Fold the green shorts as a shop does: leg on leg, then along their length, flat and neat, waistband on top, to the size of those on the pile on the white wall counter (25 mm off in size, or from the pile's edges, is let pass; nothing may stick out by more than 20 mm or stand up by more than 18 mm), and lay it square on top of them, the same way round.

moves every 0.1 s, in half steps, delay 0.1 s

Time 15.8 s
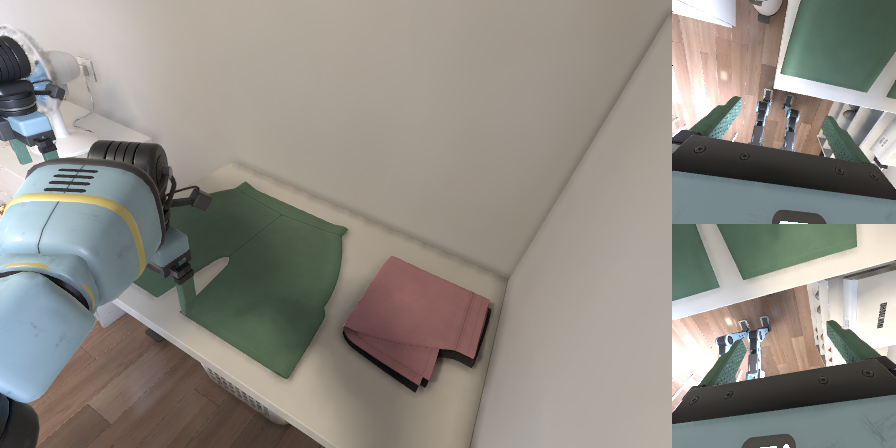C537 R446614347500600500586500449110e447561270 L361609415500600500586500449110e289566440

hold
B502501497
B506505488
B512511475
B518516462
B523520452
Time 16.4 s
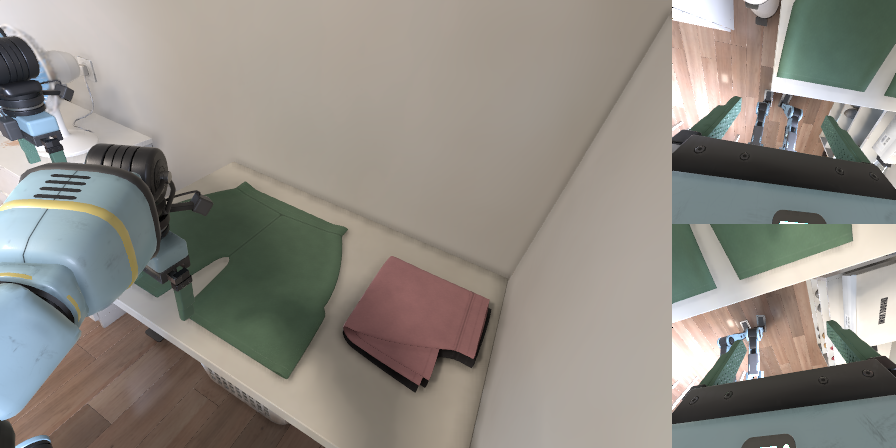C537 R447614344500600500583500444110e445561268 L365609417500600500583500444110e293566444

B528524443
B532526435
B535528429
B537529427
B538530425
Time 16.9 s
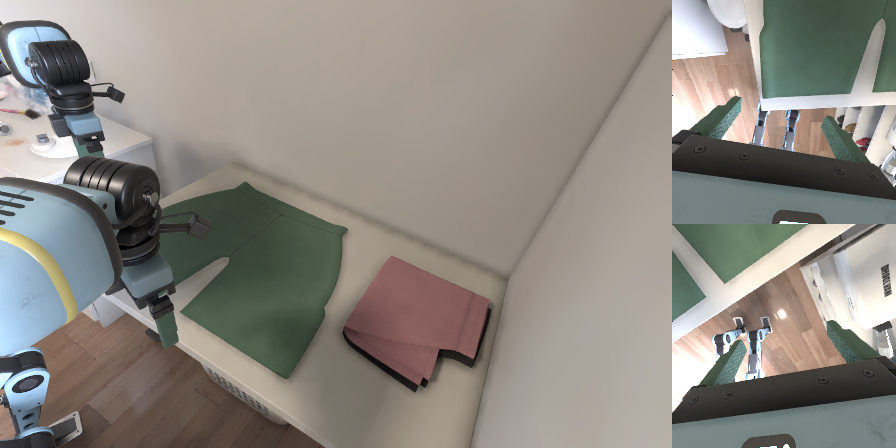C537 R447614336500600500570500428110e428561261 L383609424500600500570500428110e320566466

B537530426
B535529429
B533527433
B529524441
B525521448
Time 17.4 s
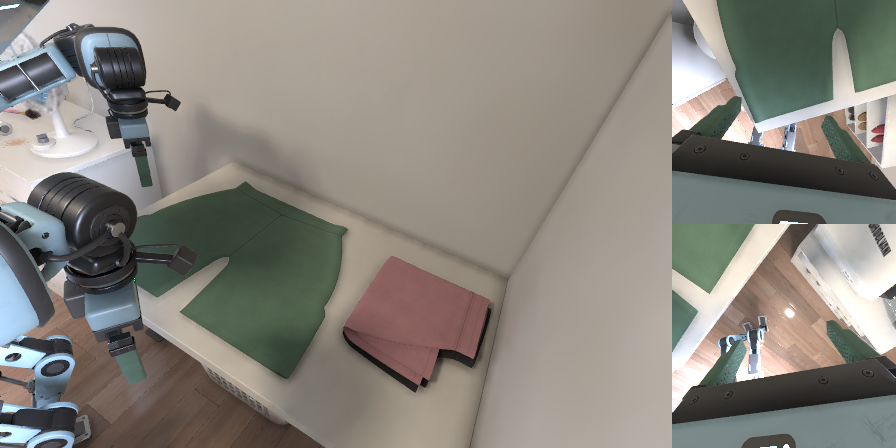C537 R444614323500600500545500411110e406561257 L409609426500600500545500411110e358566485

B520516459
B514512470
B508507482
hold
hold
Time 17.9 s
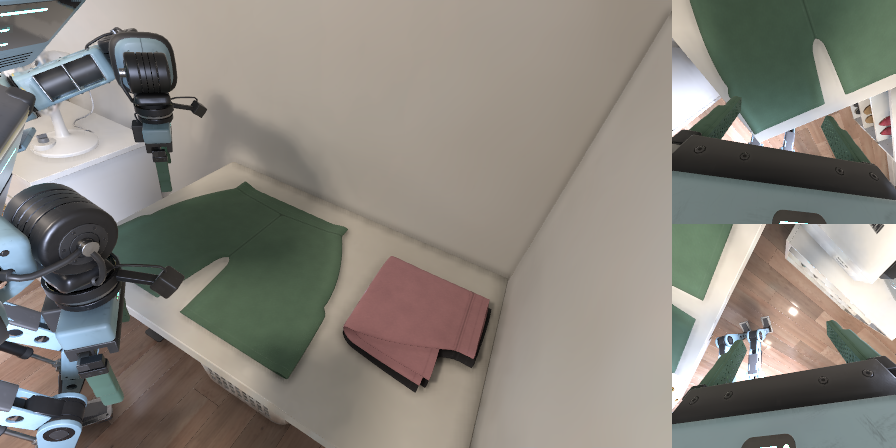C537 R443614318500600500534500406110e394561258 L420609425500600500534500406110e380566489

hold
hold
hold
E504500
E524498
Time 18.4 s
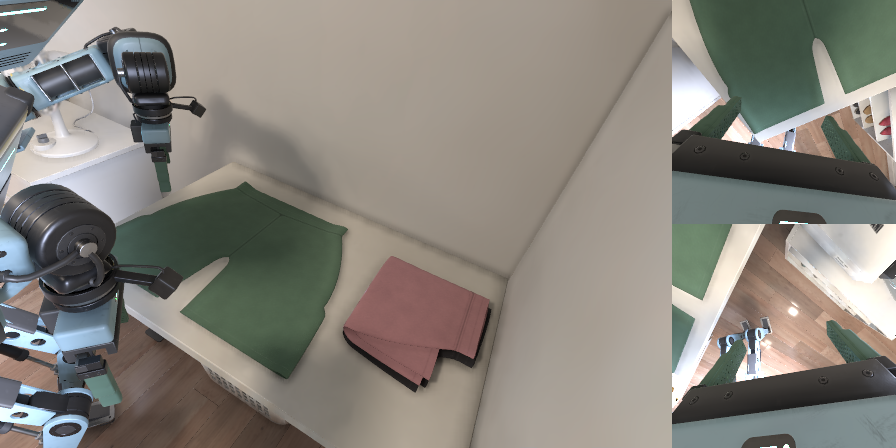C537 R442614318500600500534500406110e394561258 L420609425500600500534500406110e380566489

E554495
E586493
E607491
E610491
E592492
